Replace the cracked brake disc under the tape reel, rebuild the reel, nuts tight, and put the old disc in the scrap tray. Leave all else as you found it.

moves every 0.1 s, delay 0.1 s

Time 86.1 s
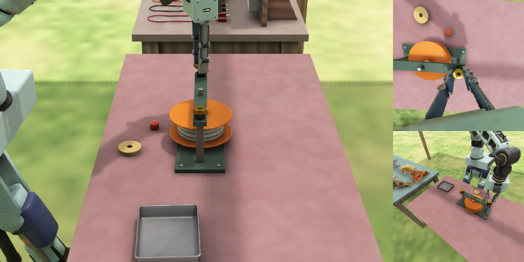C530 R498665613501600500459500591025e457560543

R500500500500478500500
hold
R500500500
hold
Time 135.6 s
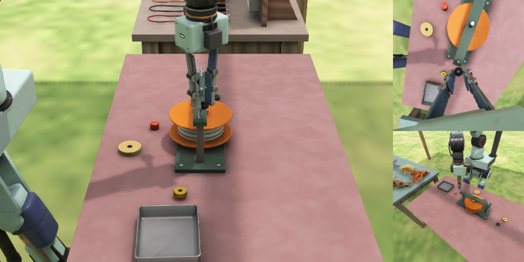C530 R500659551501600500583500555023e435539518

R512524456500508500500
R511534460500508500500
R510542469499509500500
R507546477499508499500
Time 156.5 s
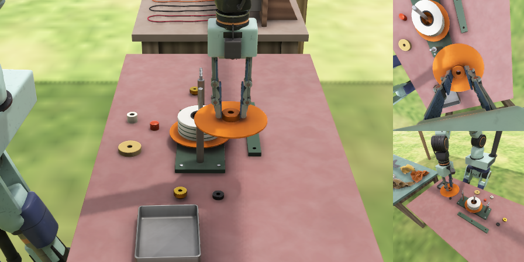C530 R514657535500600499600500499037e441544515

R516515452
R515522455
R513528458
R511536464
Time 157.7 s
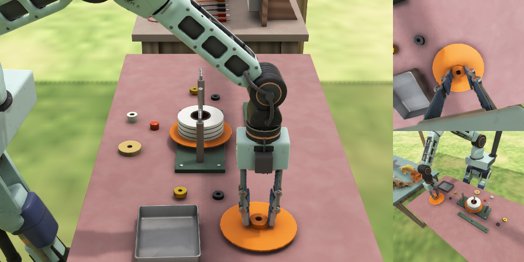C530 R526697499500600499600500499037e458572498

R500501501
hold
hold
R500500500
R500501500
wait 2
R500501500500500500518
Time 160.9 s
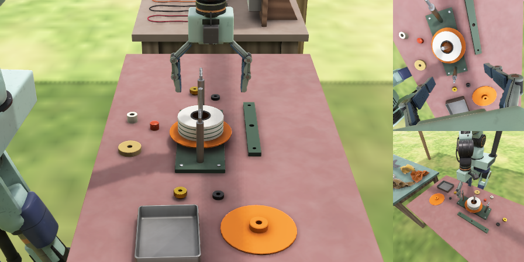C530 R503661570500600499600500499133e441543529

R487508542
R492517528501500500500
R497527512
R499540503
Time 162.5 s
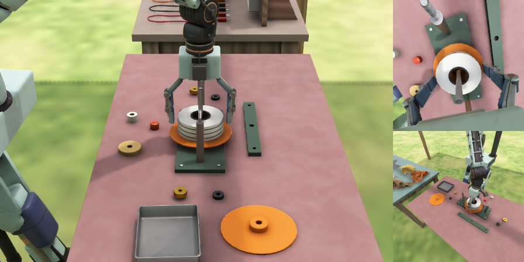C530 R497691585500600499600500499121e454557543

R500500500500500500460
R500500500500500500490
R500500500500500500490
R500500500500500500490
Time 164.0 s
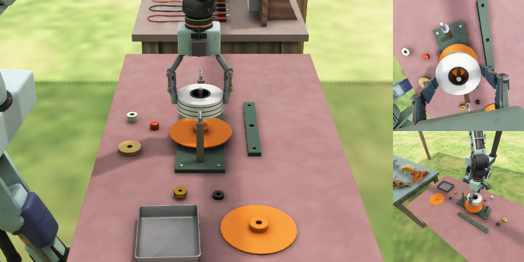C530 R497673585501600499600499499110e446548540

R498466504
R491476516
R483485529
R477493540
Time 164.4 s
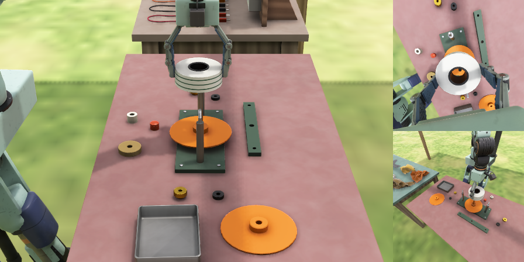C530 R496658588500600500600500499110e439542539

R473497546
R472500547
R472502548
R473507548
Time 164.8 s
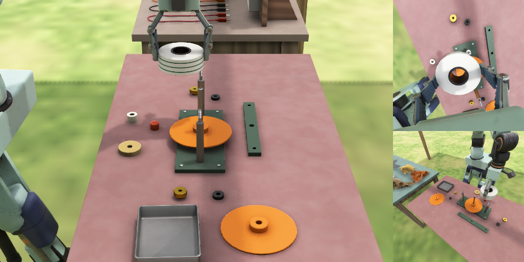C530 R484656606501600499600499499110e437542548

R473513546501500501500
R476522541
R479530536
R483540531
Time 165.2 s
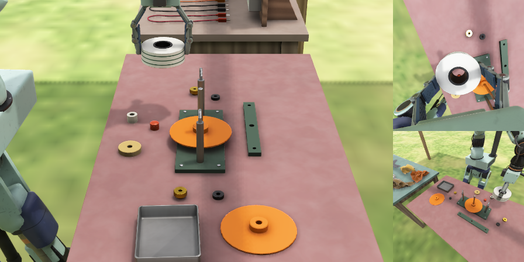C530 R473662626500600499600500499110e438546560

R487546524
R491549514
R495550508e513527519
R498542504e512524514
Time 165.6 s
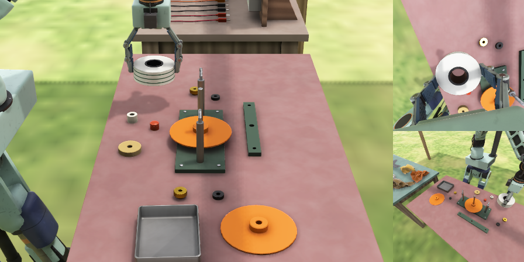C530 R466682636500600499600500499110e441557573

R500533501e508519511
R500522499e504512507
R500512500e502507504
R500505500e501504502
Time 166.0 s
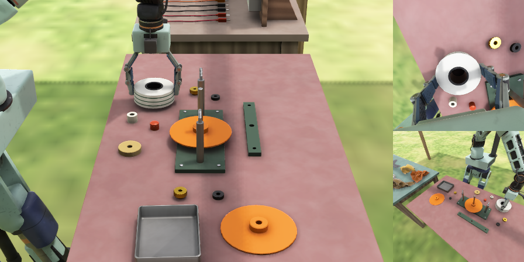C530 R465698637500600499600500499110e445566578

Re501502500
hold
hold
R500501499500500500517
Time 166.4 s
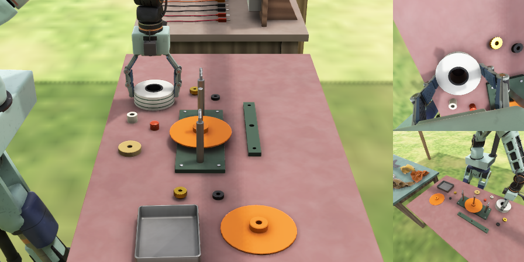C530 R465698638500600499600500499110e445567578

R500500499500500500522
hold
R500499500
hold
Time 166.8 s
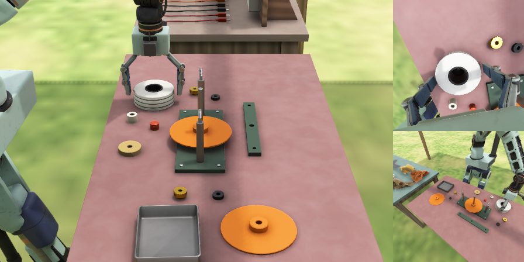C530 R465698637501600499600499499133e445566578

R500498500
R500493500
R500485499
R501471498
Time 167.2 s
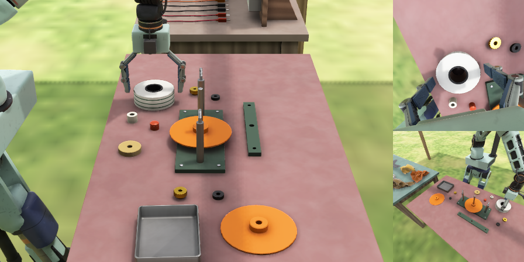C530 R465696638500600499600500499133e445566578

R502459497500500500460
R505452492500500500460
R508453484499500501460
R513456477499500501460
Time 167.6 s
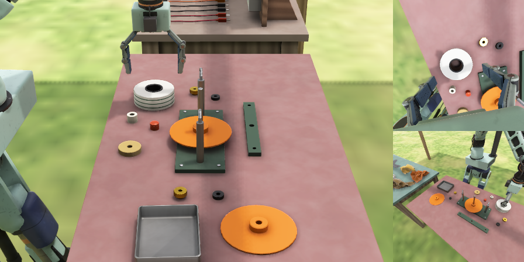C530 R467678635501600500600499499121e441556571

R517462470500500501460
R521468464500500500460
R523474460499500500473
R524481458
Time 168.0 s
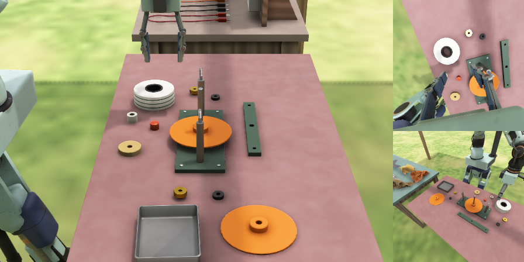C530 R475662621501600500600499499065e438546558

R526487456
R526492455
R527495455
R526499455
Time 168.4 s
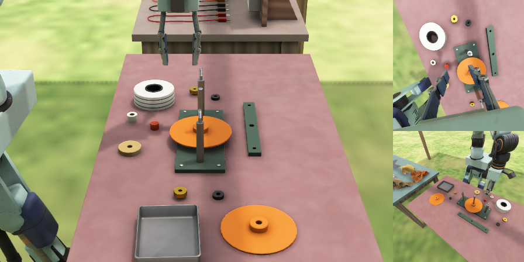C530 R487657602500600499600500499060e437542547

R525503458
R519510468
R513518479
R506531491
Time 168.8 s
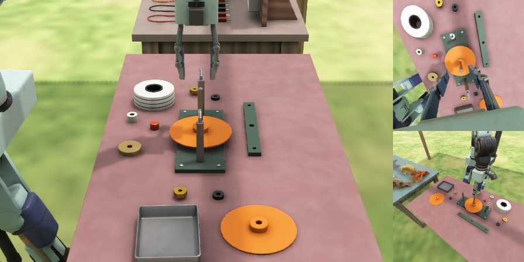C530 R496660587500600499600500499060e440542539

R502541497
R500548500
R500549501
R500543500
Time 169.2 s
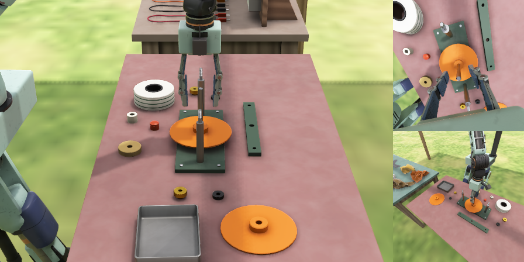C530 R497678585500600499600500499060e447549540

R500533500
R500522500
R501513500e507507500
R500506500
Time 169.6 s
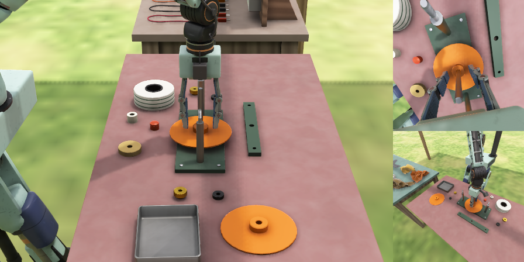C530 R497691585500600499600500499060e454557544

hold
hold
R500500500500500500460
R500500500500500500460
R500500500500500500460
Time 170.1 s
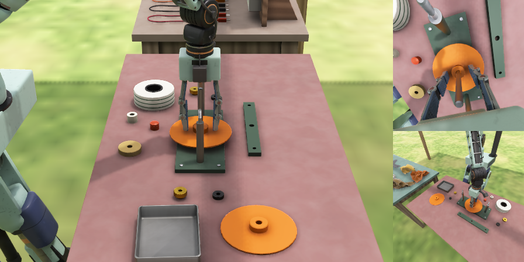C530 R497692585500600499600500499059e455558543

R500500500500500500460
R500500500500500500460
hold
hold
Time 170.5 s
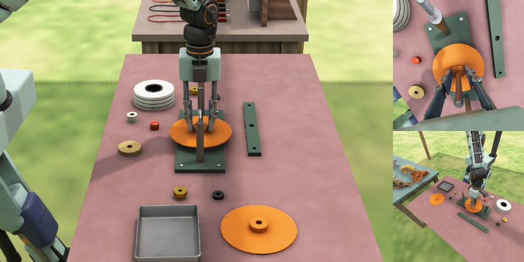C530 R497692585500600499600500499038e455558543

hold
hold
hold
R500493500
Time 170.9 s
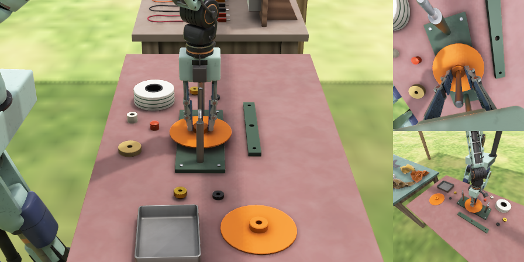C530 R497692585500600499600500499037e455558543

R500483500
R500469500
R499458500
R499453500
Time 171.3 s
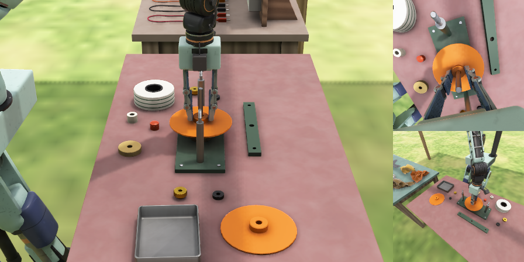C530 R497683585500600499600500499037e452554542

R500451500
R500455500
R502461498
R512472487
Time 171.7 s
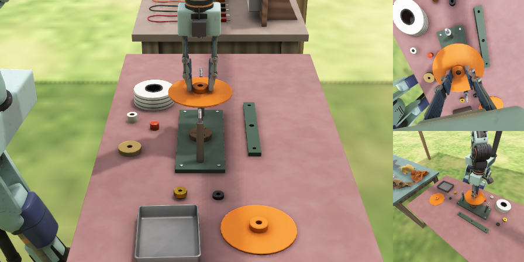C530 R498663585500600499600500499037e443544538

R522484475
R532494465
R536498461
R537500461
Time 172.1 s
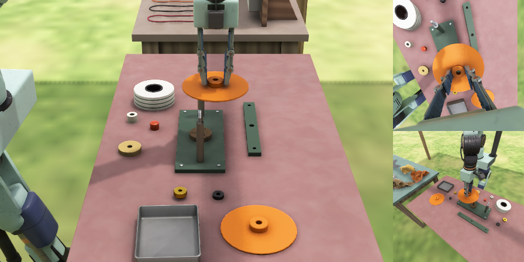C530 R508656574500600499600500499037e443544533

R537502460
R537507460
R536513460
R533522465
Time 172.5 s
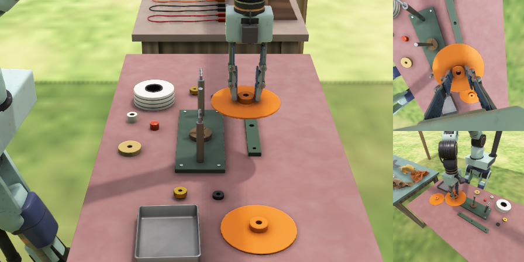C530 R525659557499600499600501499037e450551526

R530531468
R524540475
R518547481
R512549488
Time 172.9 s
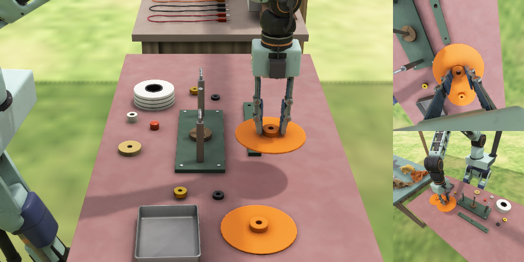C530 R537674544499600499600501499037e460564522

R507549493
R503543498
R501533500
R500522500
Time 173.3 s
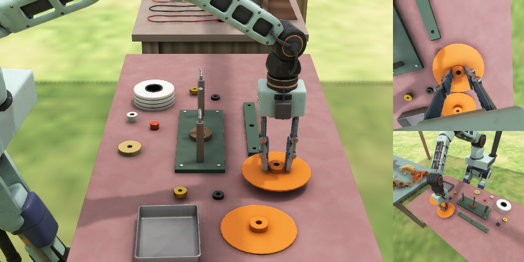C530 R539694542499600499600501499037e467577521

R500513500
R499506501
R500501501
hold
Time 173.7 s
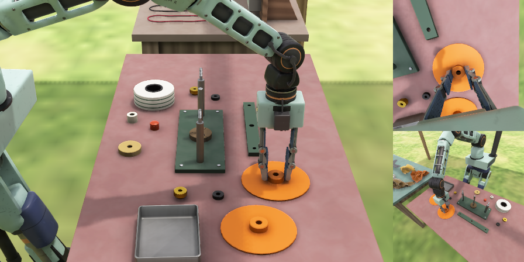C530 R539699542500600499600500499037e468581521

hold
R500500500500500500518
R500499500500500500523
hold
hold
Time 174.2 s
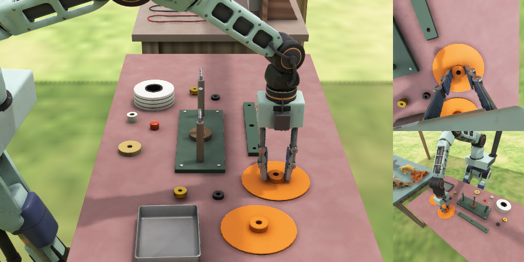C530 R539698542500600499600500499044e468581521

hold
R500499500
R500493500
R499484500500500500516
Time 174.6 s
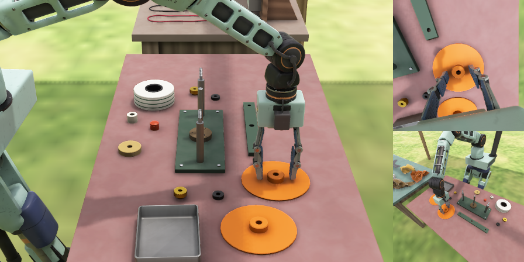C530 R539698542500600499600500499060e468581521

R498470502
R496458504
R491452509
R486452514e481468501
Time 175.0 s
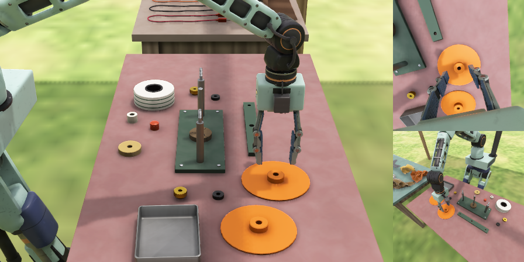C530 R539686543500600499600500499060e465573521

R481455521
R475461527
R471469533
R467476536
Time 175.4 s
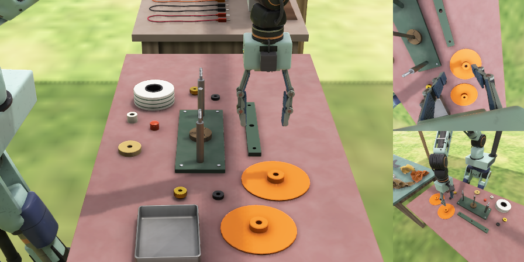C530 R531667551501600499600499499076e456559523

R465482537
R464487539
R465492539
R465497538
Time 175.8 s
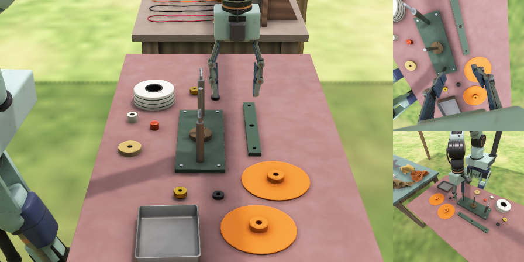C530 R515658567501600499600499499076e447548529

R466501537
R469506534
R478515524
R490524512
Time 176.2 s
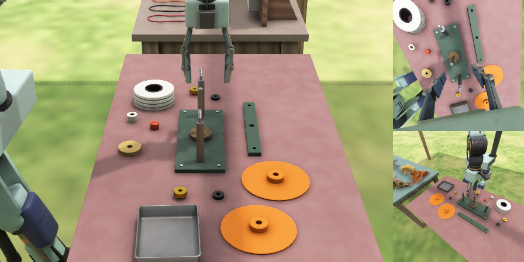C530 R500659582500600499600500499076e441543536

R497537503
R499548501
R501552500
R501550500
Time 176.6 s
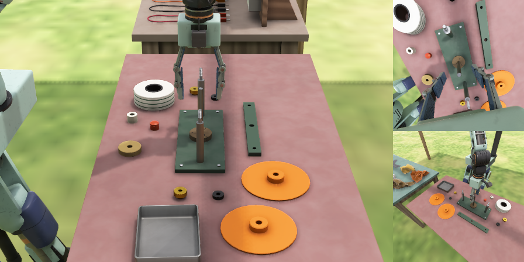C530 R497674585500600499600500499076e447548540

R500545499
R500534500
R500523500
R501513500
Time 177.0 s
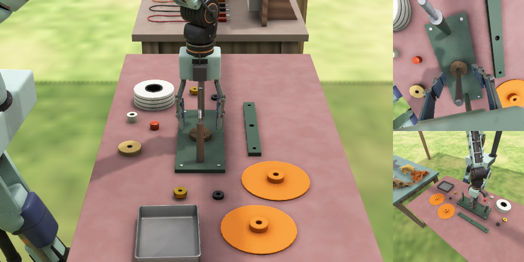C530 R497693585499600499600501499076e455558544

R500506500
hold
R500500500
R501500500500500500460
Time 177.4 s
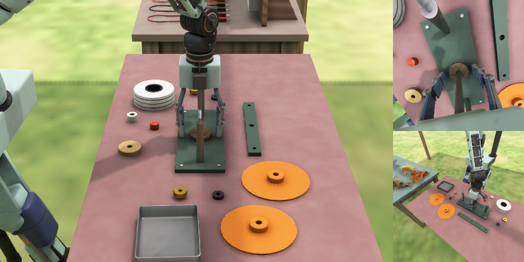C530 R497697585500600499600500499076e456560545

R500500500500500500460
R500500500500500500460
R500499500500500500460
R500500500500500500490
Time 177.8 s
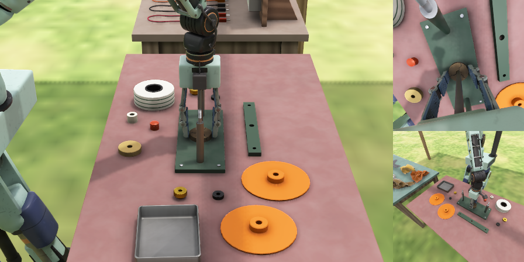C530 R497697585500600499600500499055e456560545

R500500500500500500490
R500500500500500500490
hold
hold
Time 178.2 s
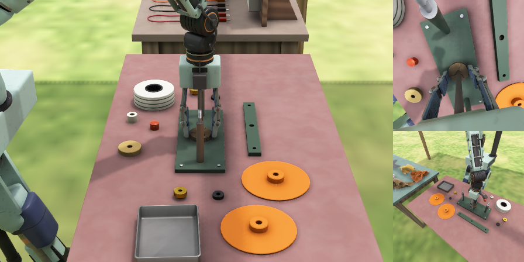C530 R497697585500600499600500499054e456560545

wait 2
R500493500
R500484500
R500472499
R499464500
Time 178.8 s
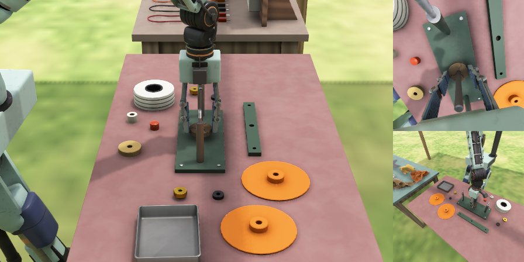C530 R497692585500600499600500499054e455558544

R499459500
R500457500
R500457501
R499458500
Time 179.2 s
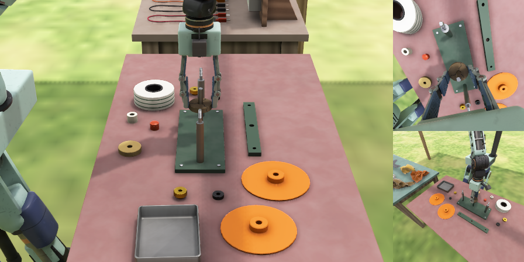C530 R497674585500600499600500499054e448549540

R499463499
R499468497500501500500
R497480488500505500500
R496493479500508500500
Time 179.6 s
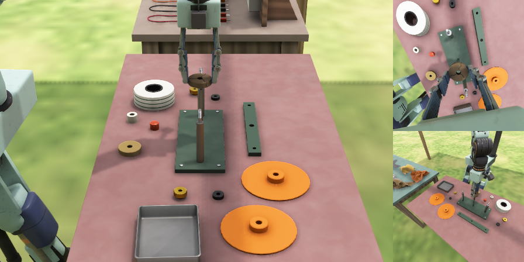C530 R497658584501600499600499498054e440542538

R495500468500513500500
R494501461500517500500
R493501457500518500500
R492501457500518501500
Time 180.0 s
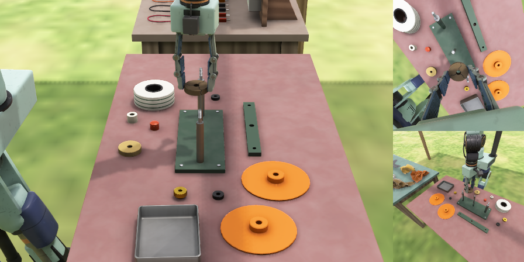C530 R495658570500600499597499477054e434538533

R492502457500518501500
R493502458500518500500
R493503457499518500500
R492503457499518501500
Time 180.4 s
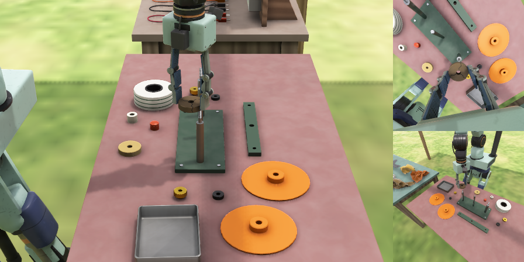C530 R492659551500600500587500451054e428534527

R493504458500518500500
R493505458500518500500
R492506458499517500500
R493507459499518500500
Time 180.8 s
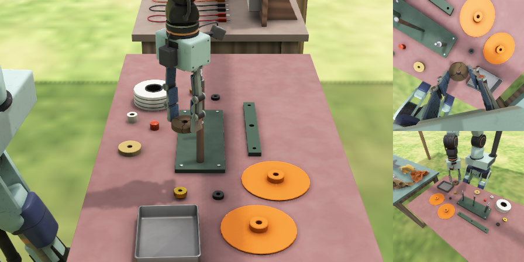C530 R489661532499600500571500430054e424532523

R492508458500518500500
R493509458500518500500e499502485
R493510459499518500500
R493512460499518500500
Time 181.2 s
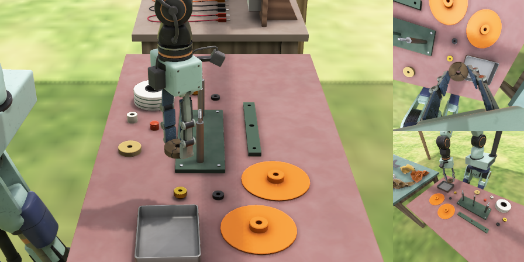C530 R486665514499600500549500413054e423533517

R493516461500518500500
R493519462500518500500
R494523465499518500500
R495526470499517500500
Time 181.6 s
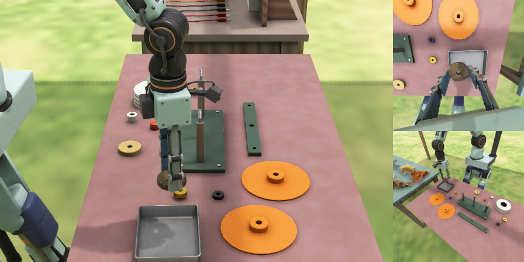C530 R483672497499600500524500403054e426535511

R496530476500514500500
R497531484500511500500
R499524493
R500515498
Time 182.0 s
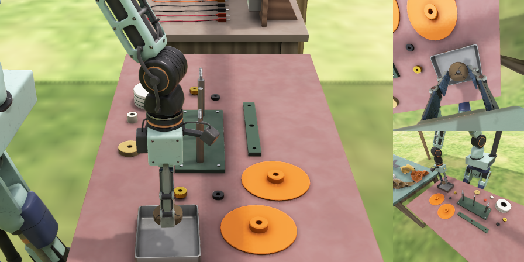C530 R482685488498600500504500400054e434542505

R500506500
hold
hold
R498505506
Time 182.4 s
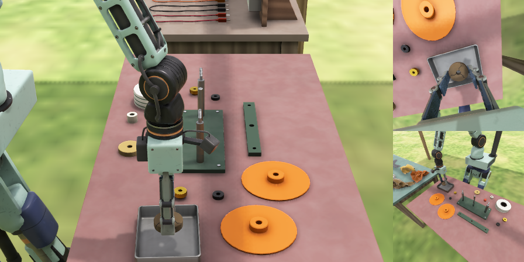C530 R482687488499600500504500400054e436544504

R497511511
R498519509
R499524503
R500521500
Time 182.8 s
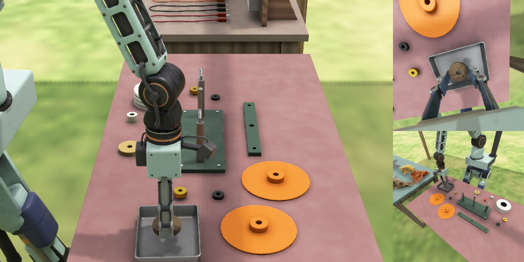C530 R481694491499600500504500400054e439546505

R500514500
R500506500
hold
hold
